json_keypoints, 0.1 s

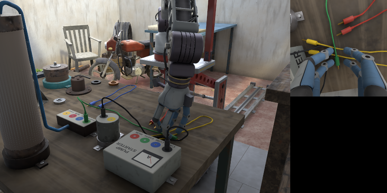R 848 363 27, -2 -16 -99, -99 16 0, 24, tips 18 -20 147, 18 20 147, -18 20 147, -18 -20 147. Camera 1405 702 395, -73 -57 -38, -61 80 -1
{"arm": {"points": [850.5, 382.4, 144.9, 869.8, 359.4, 26.6, 826.0, 366.4, 26.4], "thumb": [18.4, -20.2, 146.7], "index": [18.4, 20.1, 146.6], "middle": [-18.4, 20.5, 147.0], "ring": [-18.4, -20.2, 146.5]}}

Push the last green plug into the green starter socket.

{"arm": {"points": [856.2, 380.7, 137.9, 872.2, 358.3, 19.7, 835.5, 364.1, 19.4], "thumb": [18.4, -15.2, 146.7], "index": [18.4, 15.1, 146.6], "middle": [-18.4, 14.5, 147.0], "ring": [-18.4, -15.2, 146.5]}}
